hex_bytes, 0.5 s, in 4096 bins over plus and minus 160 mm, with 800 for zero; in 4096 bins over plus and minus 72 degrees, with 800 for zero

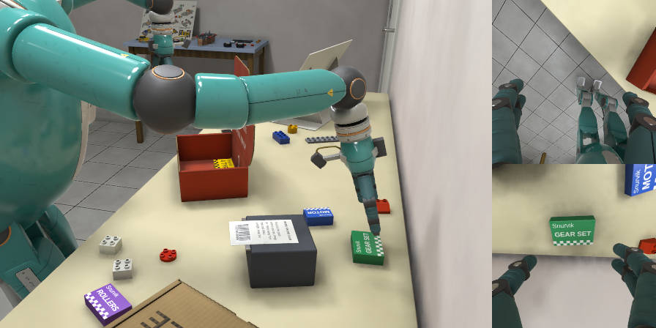R 234 405 724, 29 96 -4, 14 0 99, 102, tips 0 -59 146, 12 59 147, -12 60 147. L -235 322 1315, 1 100 0, 45 -1 -90, 126, tips 0 75 145, 12 -74 147, -12 -74 147. Base. Camera 498, 0 40 92, 100 -1 0

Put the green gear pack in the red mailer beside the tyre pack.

8C07FFA8780280280D39C8007CC7F780080D7EF80080A7F2800800800800800800000800800800800800800800800800800800800
